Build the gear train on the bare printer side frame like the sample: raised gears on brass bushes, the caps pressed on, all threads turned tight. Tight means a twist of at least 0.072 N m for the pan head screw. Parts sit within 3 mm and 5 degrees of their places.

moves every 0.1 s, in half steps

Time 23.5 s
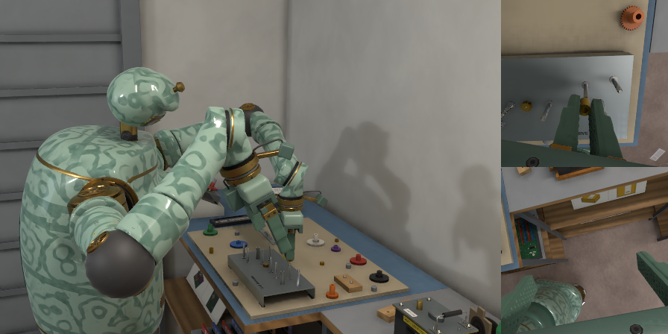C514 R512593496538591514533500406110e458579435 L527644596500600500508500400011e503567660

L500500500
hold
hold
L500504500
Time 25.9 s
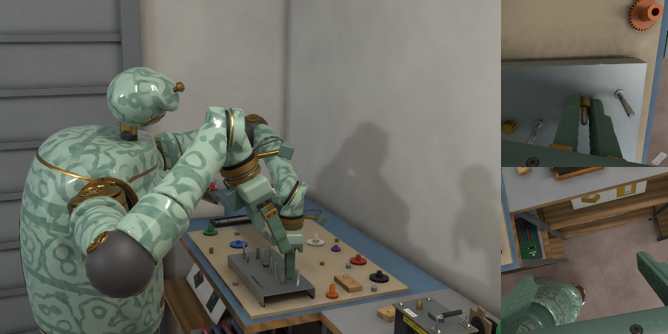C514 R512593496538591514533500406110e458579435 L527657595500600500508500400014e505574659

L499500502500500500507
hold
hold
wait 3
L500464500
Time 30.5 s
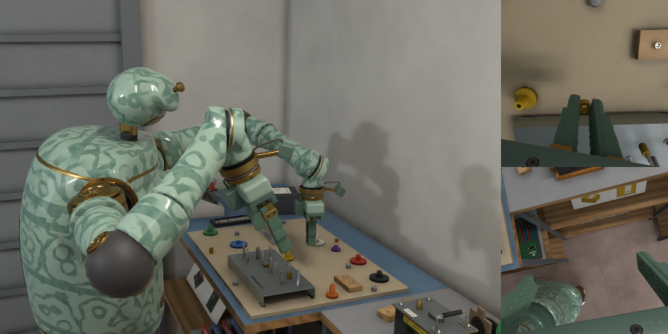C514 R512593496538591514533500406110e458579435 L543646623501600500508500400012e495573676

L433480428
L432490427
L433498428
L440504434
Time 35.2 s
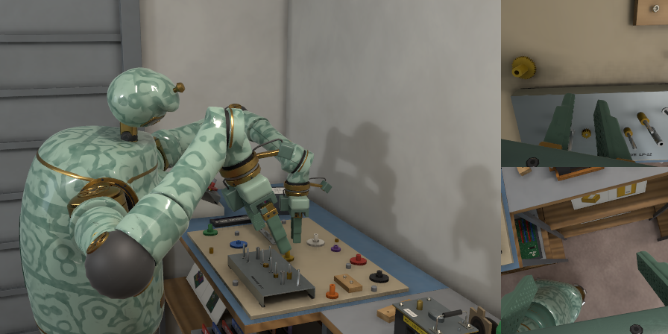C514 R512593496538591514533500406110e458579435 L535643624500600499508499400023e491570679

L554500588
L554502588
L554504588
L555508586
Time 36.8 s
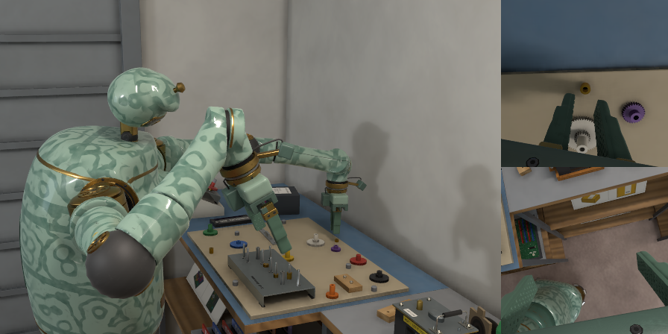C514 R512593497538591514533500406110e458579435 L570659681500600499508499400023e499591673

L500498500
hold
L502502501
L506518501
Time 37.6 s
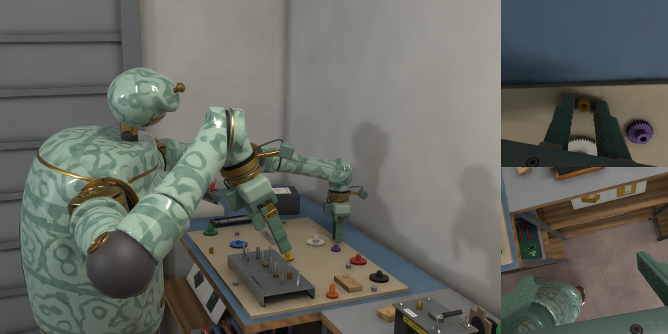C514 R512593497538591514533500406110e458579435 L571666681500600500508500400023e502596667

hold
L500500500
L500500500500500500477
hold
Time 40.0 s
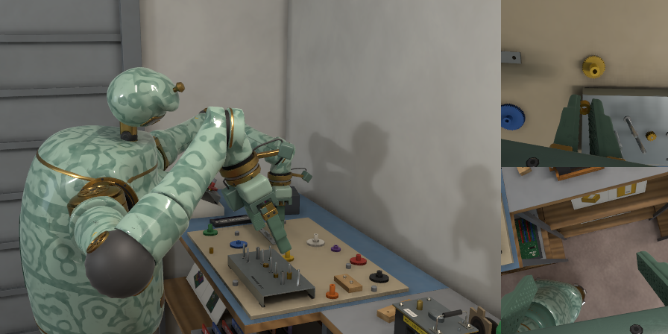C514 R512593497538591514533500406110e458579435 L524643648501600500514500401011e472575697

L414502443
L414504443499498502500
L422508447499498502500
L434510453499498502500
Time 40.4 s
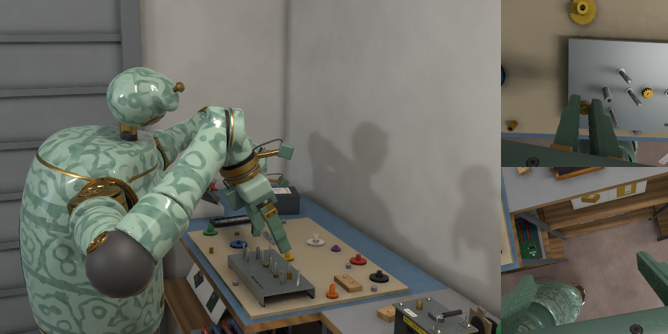C514 R512593497538591514533500406110e458579435 L505644634501600500516500401011e471574697

L449510463499498502500
L463508475
L479504487
hold
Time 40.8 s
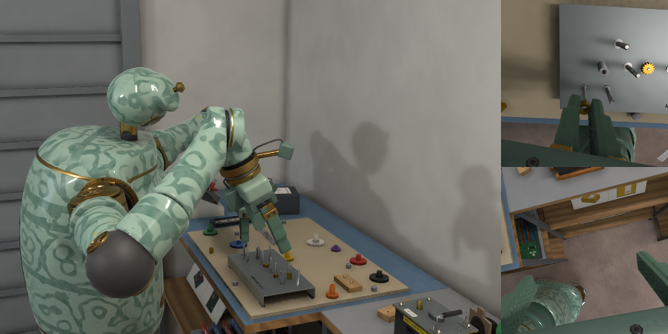C514 R512593497538591514533500406110e458579435 L499646630500600500517500401011e473574696

L500500500
hold
hold
hold
L500502500
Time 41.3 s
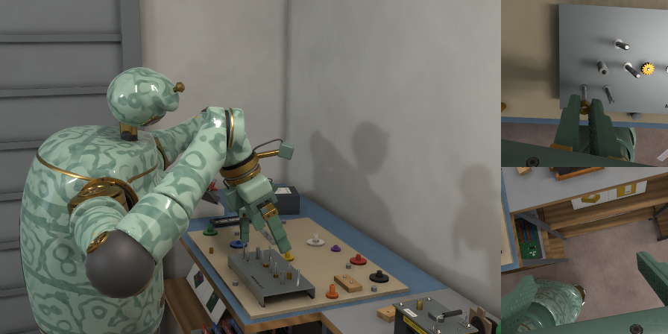C514 R512593497538591514533500406110e458579435 L499646630500600500517500401011e473574696

L500506500
L497510501
L497510501
L500510500
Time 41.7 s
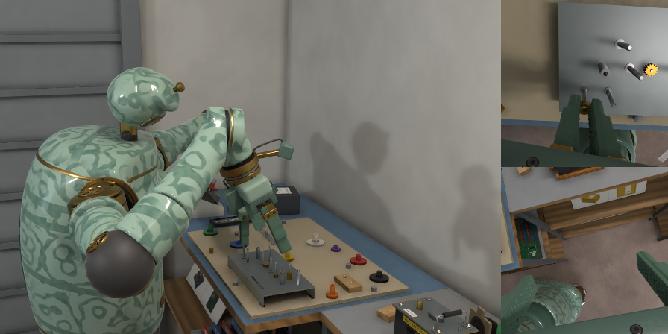C514 R512593497538591514533500406110e458579435 L499648630500600500517500401011e474575696

L500510500
L500512500
L498512499
L498510499
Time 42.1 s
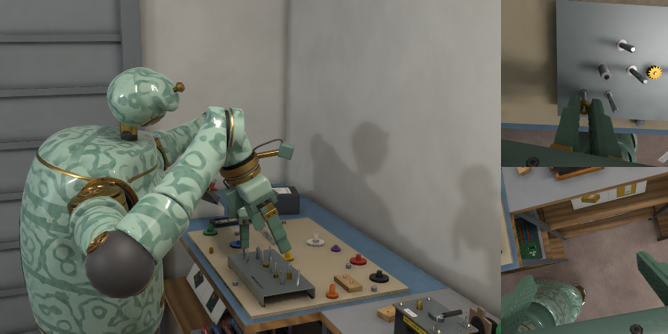C514 R512593497538591514533500406110e458579435 L499651630500600500517500401011e474576696

L500510500
L500510500
L497510501
L497510501
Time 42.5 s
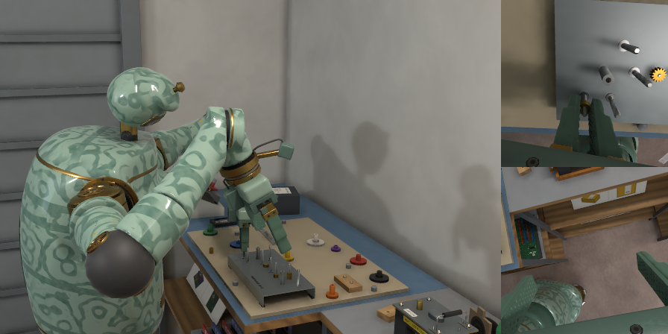C514 R512593497538591514533500406110e458579435 L499653630500600500517500401011e475578696

L500512500
L500512500
L500510500
L500510500
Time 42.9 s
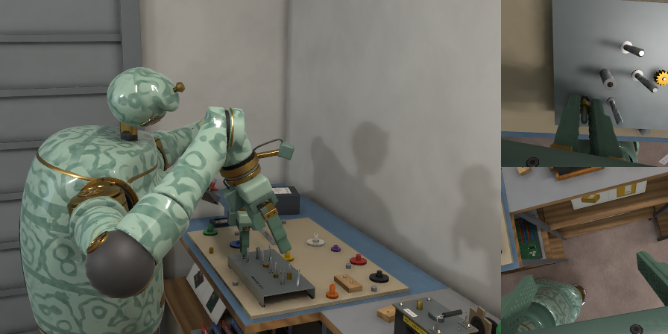C514 R512593497538591514533500406110e458579435 L499656630500600500517500401011e475579695

L497510501
L499510502
L500508500
L500504500500500500510
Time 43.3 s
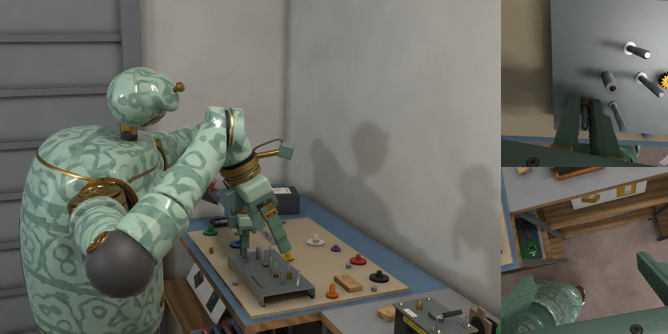C514 R512593497538591514533500406110e458579435 L499658630500600500517500401011e476580695

L500502500500500500508
hold
L498498499
hold
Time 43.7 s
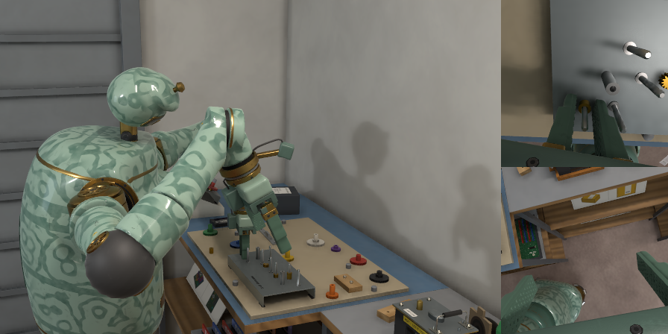C514 R512593497538591514533500406110e458579435 L499658630500600500517500401019e476580695

hold
hold
L500460500e493474501
L505426503
L537432519
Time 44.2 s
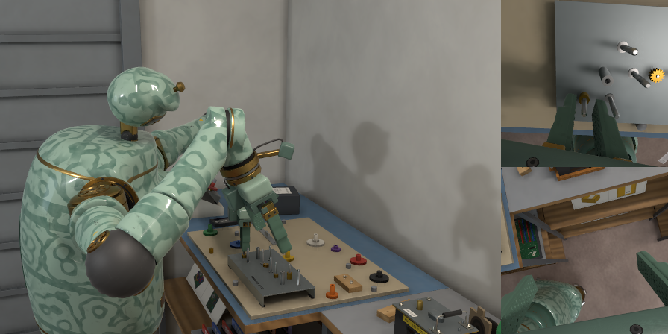C514 R512593497538591514533500406110e458579435 L499650630500600500517500401019e474576696

L575460538500500500504
L596486549
L596504549
L586516543
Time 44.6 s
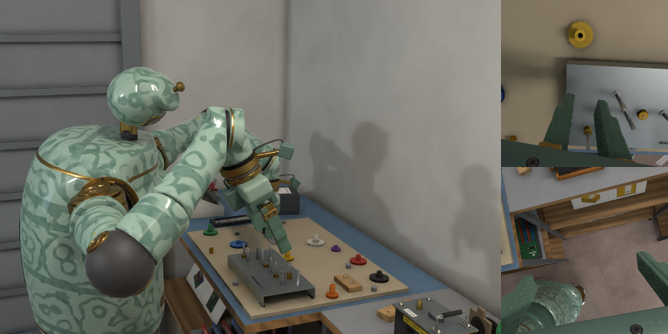C514 R512593497538591514533500406110e458579435 L517646639500600499517500401023e474575696

L573526537
L552532526
L529530517
L512518508
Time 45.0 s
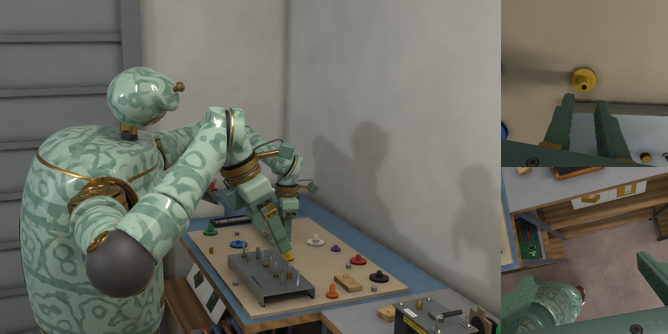C514 R512593497538591514533500406110e458579435 L529652645500600499517500401023e478578694

L504506502
hold
hold
L502518501
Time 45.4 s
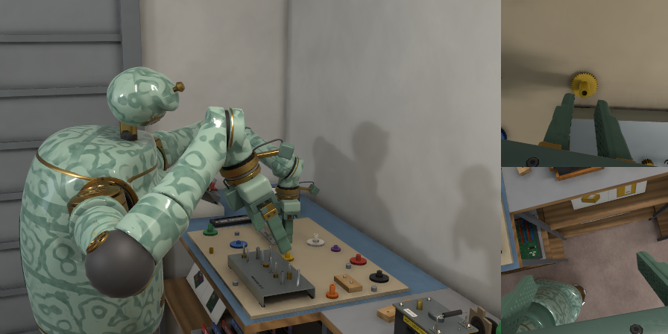C514 R512593497538591514533500406110e458579435 L530653646500600500517500401023e478579694

L504534502
L502538501
L500532500
L500522500
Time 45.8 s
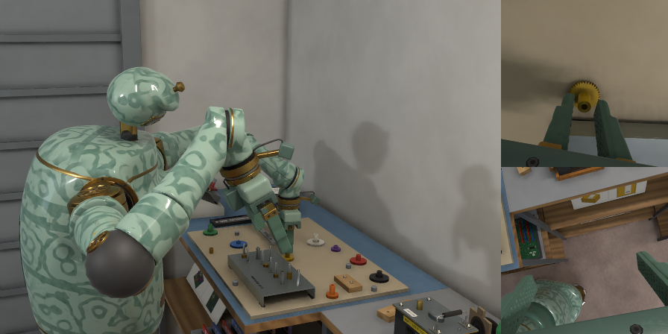C514 R512593497538591514533500406110e458579435 L530661646500600500517500401023e479582693

L500512500
hold
hold
L497498501500500500477
hold
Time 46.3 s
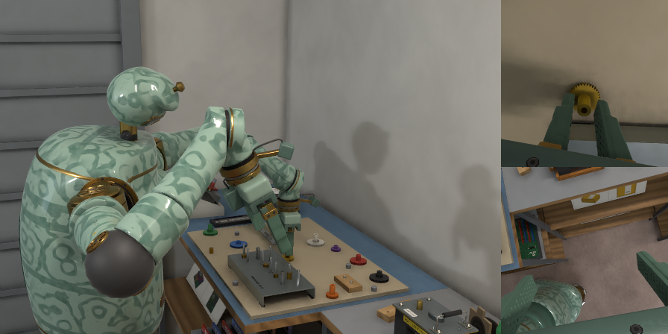C514 R512593497538591514533500406110e458579435 L530662646500600500517500401023e480583693

hold
L500500500
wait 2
L500486500
L498470499
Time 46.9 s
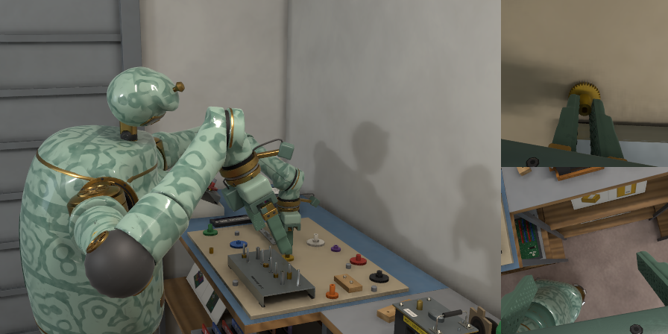C514 R512593497538591514533500406110e458579435 L530661646500600500517500401013e480582693

L494452495
L489440486500502500500
L479426471500504500500e498458495
L467420454502506501500
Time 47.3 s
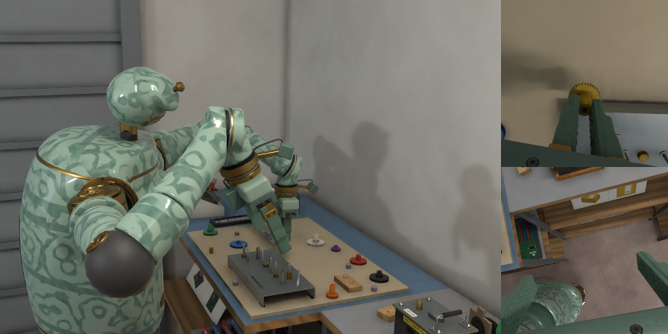C514 R512593497538591514533500406110e458579435 L528648643501600500515500401013e478576693

L451434437502506501500
L443454426499506502500
L442480424499506502500
L448500431499506502500
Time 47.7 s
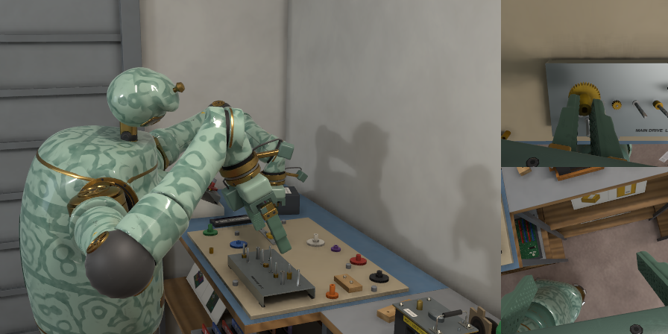C514 R512593497538591514533500406110e458579435 L517638628501600500511500401013e481568689

L460512446
L473514464497502501500
L485510481
L494502495500502500500
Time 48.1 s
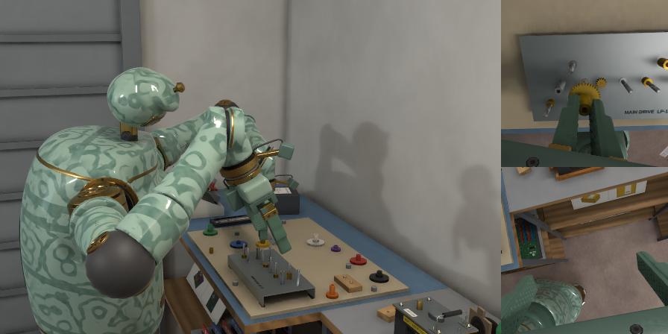C514 R512593497538591514533500406110e458579435 L511641620500600500509500400013e485568685

hold
hold
L500500500
L498504499
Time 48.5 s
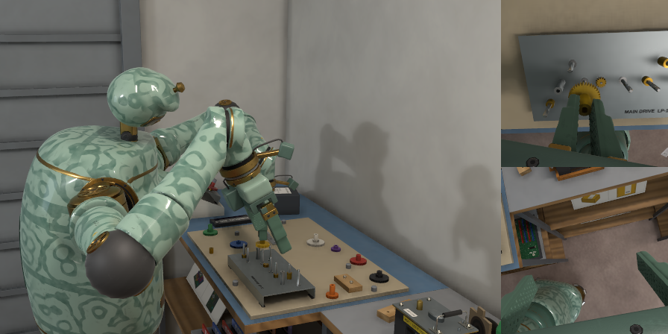C514 R512593497538591514533500406110e458579435 L511641620500600500508500400013e485567685

L498510499
L499512502
L499510502
L498510499
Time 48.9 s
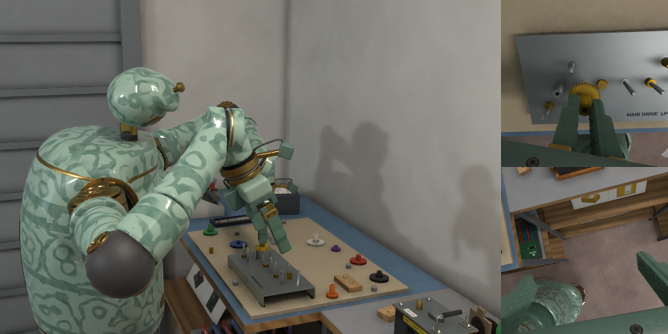C514 R512593497538591514533500406110e458579435 L511643620500600500508500400013e486569685

L498510499
L498512499
L498512499
L498510499
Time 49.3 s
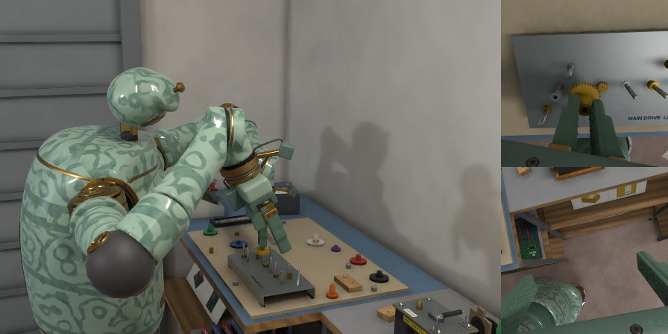C514 R512593497538591514533500406110e458579435 L511646619500600500508500400013e486570685

L497510501
L497512501
L498512499
L498512499
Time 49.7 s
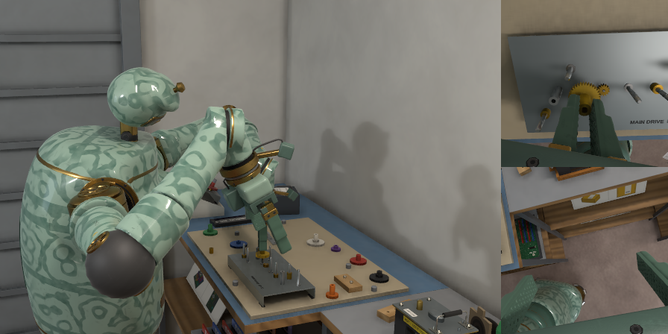C514 R512593497538591514533500406110e458579435 L511648620500600500508500400013e487571685

L498510499
L498510499
L498510499
L497512501
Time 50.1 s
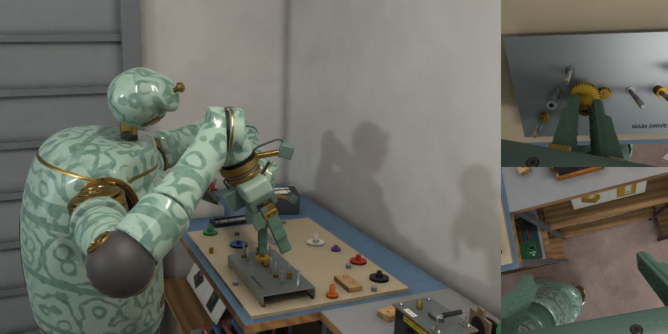C514 R512593497538591514533500406110e458579435 L511651620500600500508500400013e488573684

L497512501
L498510499
L498506499
L498502499500500500510
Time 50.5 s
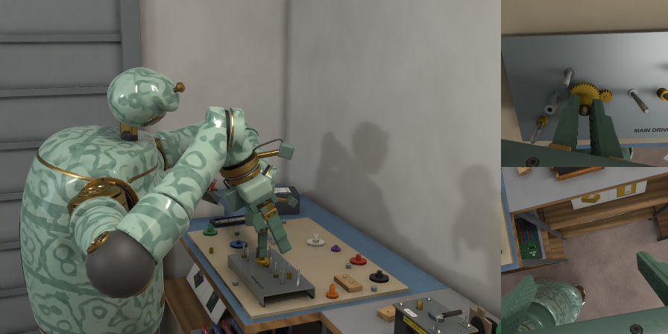C514 R512593497538591514533500406110e458579435 L511652620500600500508500400013e488574684

L498502499500500500507
hold
hold
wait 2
L500478500
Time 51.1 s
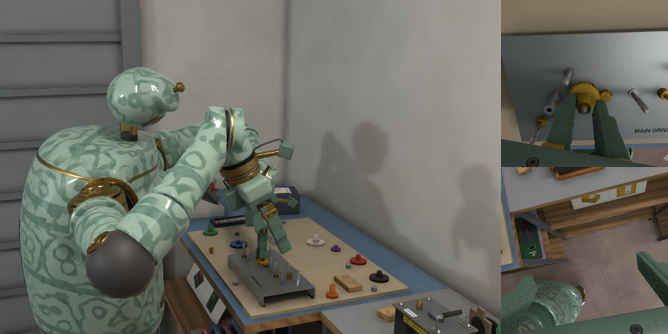C514 R512593497538591514533500406110e458579435 L511653619500600500508500400020e488574684

L503460499
L519460485
L539472468500500500504
L561480450
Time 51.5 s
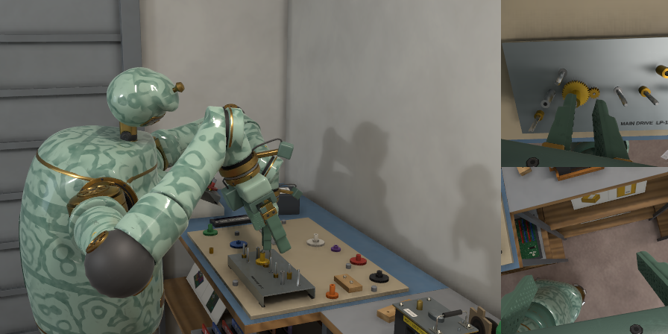C514 R512593497538591514533500406110e458579435 L515646616500600500508500400024e490570681

L578486439
L585492433
L584498432
L584508432
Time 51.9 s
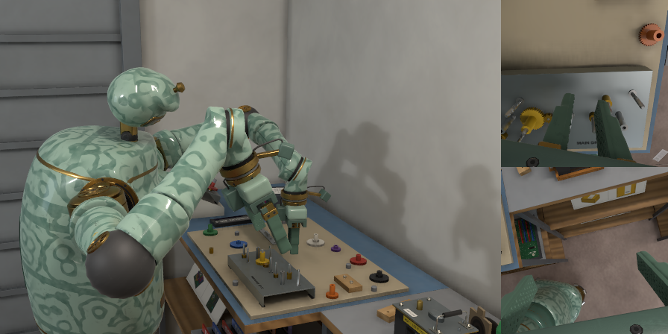C514 R512593496538591514533500406110e458579435 L530644604499600500508500400024e501569665

L584514432
L575524440
L563530451
L546532467
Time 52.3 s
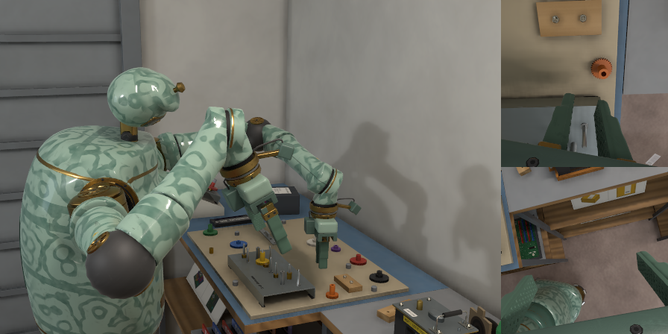C514 R512593496538591514533500406110e458579435 L549649590499600500508500400024e509576648

L529528479
L513518491
hold
hold
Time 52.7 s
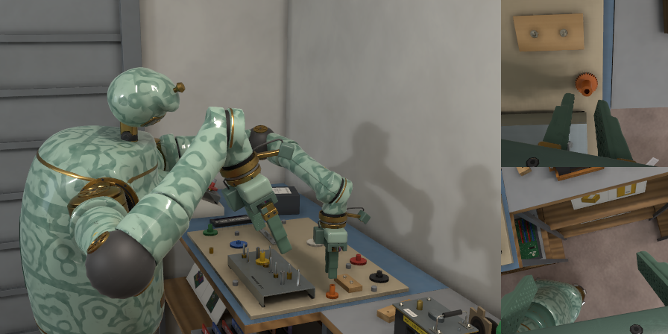C514 R512593496538591514533500406110e458579435 L553653587500600500508500400024e510579643

hold
L505518498
L510536498
L507540499
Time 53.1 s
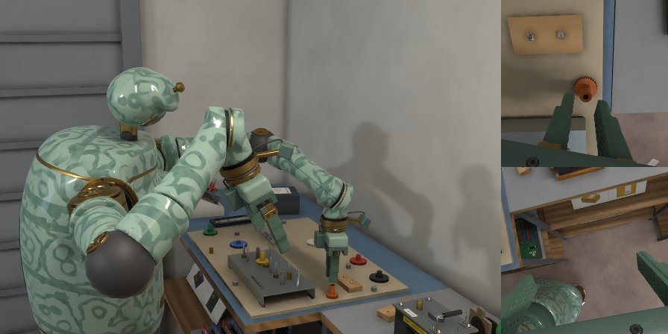C514 R512593496538591514533500406110e458579435 L554656587500600500508500400024e510582642

L503532499
L500520500
L497512501
hold
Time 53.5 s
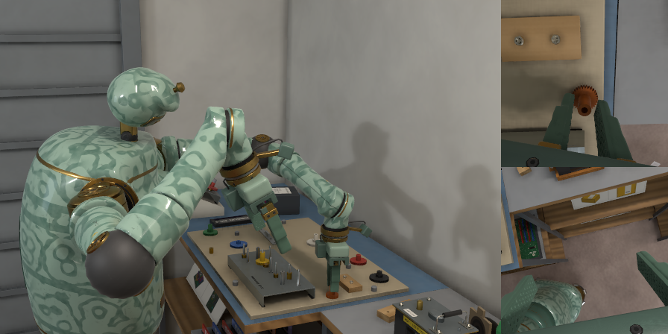C514 R512593496538591514533500406110e458579435 L554662587500600500508500400024e511585641

hold
L500498500
L500498500500500500476
hold
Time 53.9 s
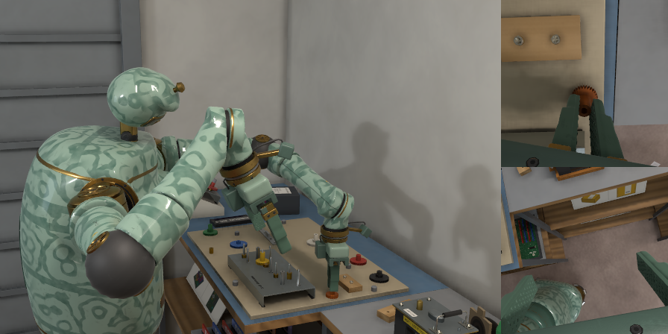C514 R512593496538591514533500406110e458579435 L554662587500600500508500400012e511586641

hold
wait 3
L500486500
L497470501
L492454507
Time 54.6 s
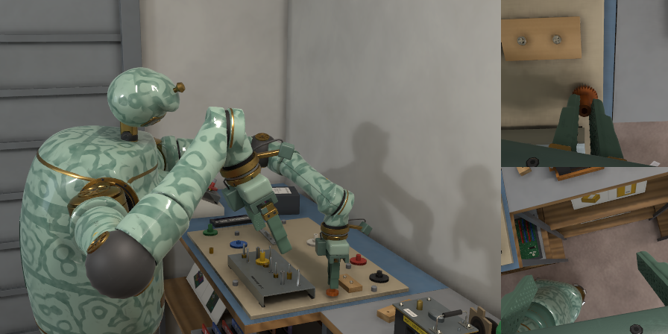C514 R512593496538591514533500406110e458579435 L554659587500600500508500400012e511584642

L483446516
L470436532
L457432545
L443440559
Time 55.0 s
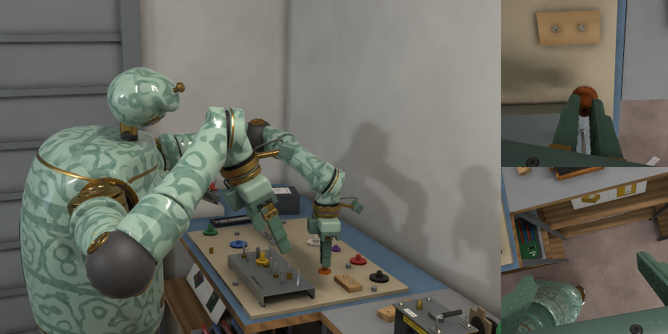C514 R512593496538591514533500406110e458579435 L548646593501600500508500400012e507574652

L435454566
L433468571
L431480575
L428490576e449484579
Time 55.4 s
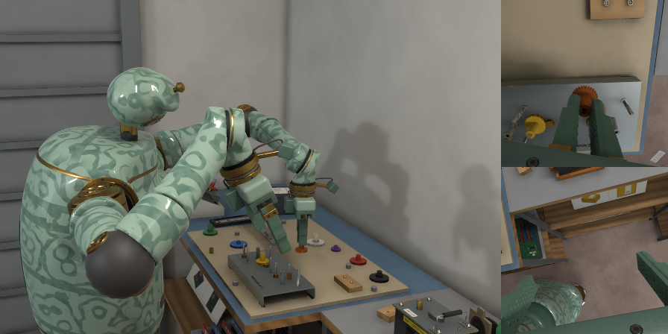C514 R512593496538591514534500406110e458579435 L534638607501600500508500400012e498568669

L429498574
L434504568
L442510561
L457514545
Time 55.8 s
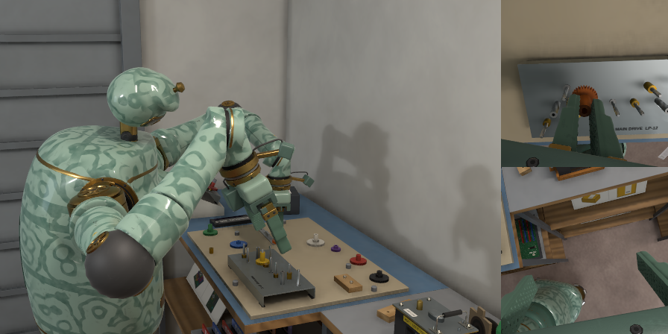C514 R512593497538591514534500406110e458579435 L520639622501600500508500400012e486568684

L471512530
L485506517
L495502506
hold
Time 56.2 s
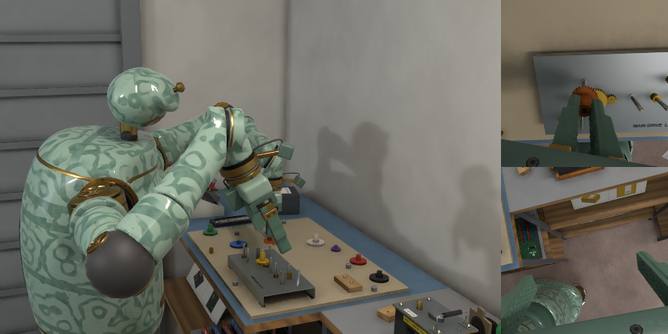C514 R512593497538591514533500406110e458579435 L516641626500600500508500400012e482570688

hold
hold
L500504500
L500508500
L498510499
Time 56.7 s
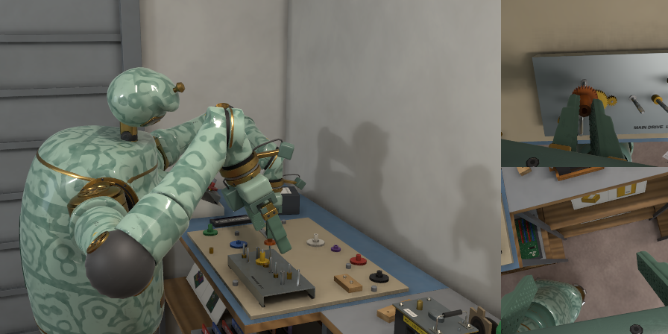C514 R512593497538591514533500406110e458579435 L517642626500600500508500400012e483570688

L498510499
L499512502
L499512502
L498510499
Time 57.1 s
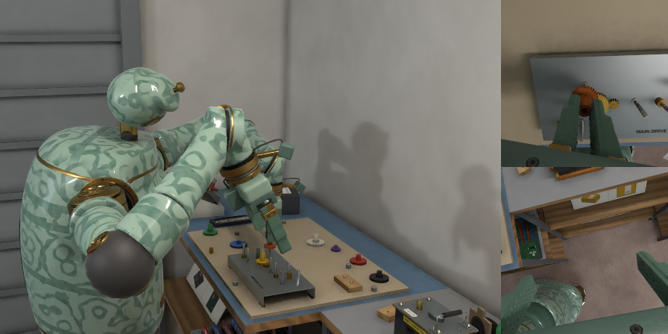C514 R512593497538591514533500406110e458579435 L516645626500600500508500400012e483572688

L498510499
L498510499
L500512500
L500512500
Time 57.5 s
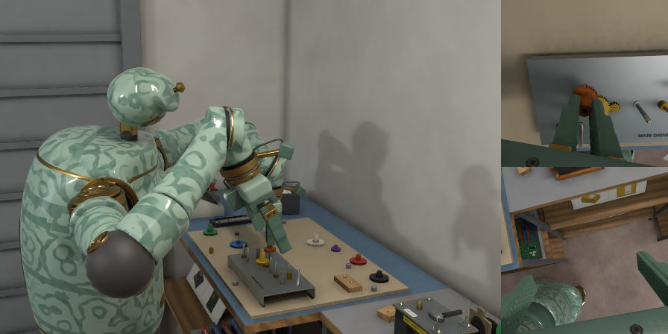C514 R512593497538591514533500406110e458579435 L516647626500600500508500400012e484573688

L500510500
L498510499
L497510501
L497510501
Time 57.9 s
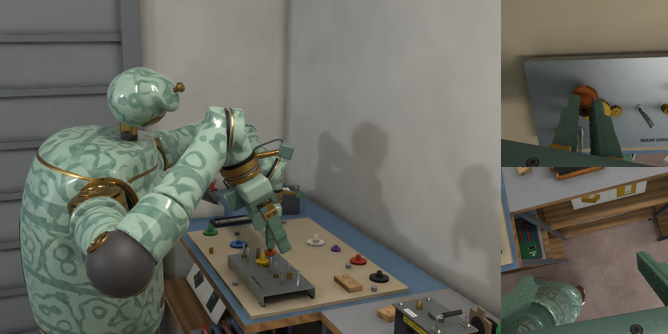C514 R512593497538591514533500406110e458579435 L517649626500600500508500400012e484574688

L498512499
L498512499
L497510501
L497510501
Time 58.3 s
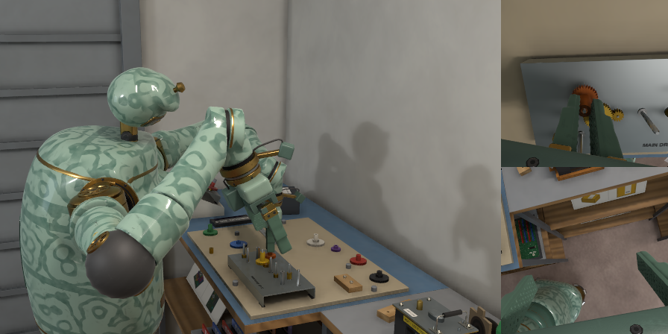C514 R512593497538591514533500406110e458579435 L517652626500600500508500400012e485576688

L498508499
L498504499500500500510
L498500499500500500508
L500500500
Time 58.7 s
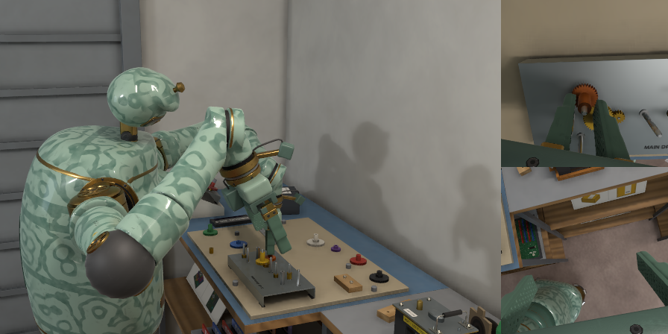C514 R512593497538591514533500406110e458579435 L516653626500600500508500400021e485576688

hold
hold
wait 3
L499478502
L500460504
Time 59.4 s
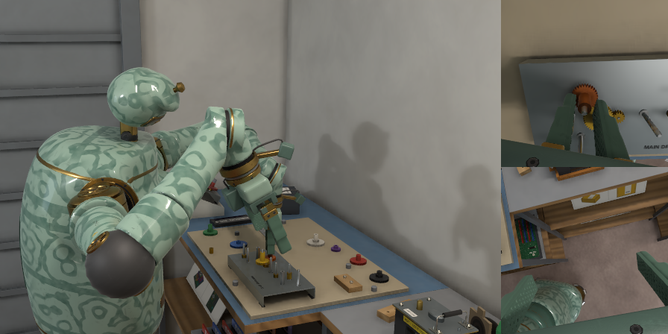C514 R512593497538591514533500406110e458579435 L517651626500600500508500400020e485575688

L512464520
L529478540500500500503
L547486562
L559490575
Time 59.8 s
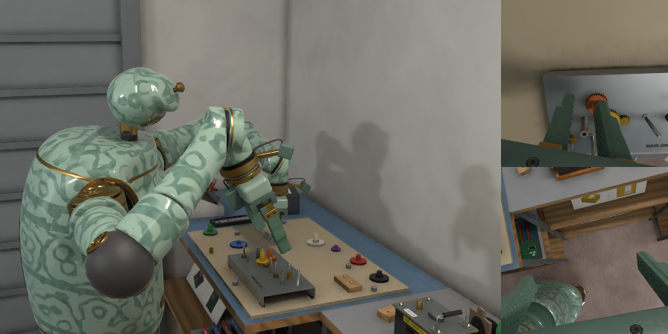C514 R512593497538591514533500406110e458579435 L522646634500600500508500400023e480574691

L560494580
L561498583
L563502584
L561504583
